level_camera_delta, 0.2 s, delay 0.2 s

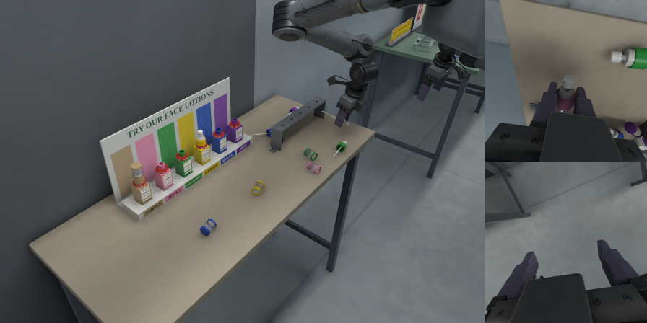R 698 678 1322, -2 98 20, 79 -11 61, 94. L 354 734 1210, -16 97 18, -67 3 -74, 29. Base. Camera 1611, 0 60 80, 100 0 0

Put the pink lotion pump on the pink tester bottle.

R498500500500500500500 L438461459507451489490 B500500500
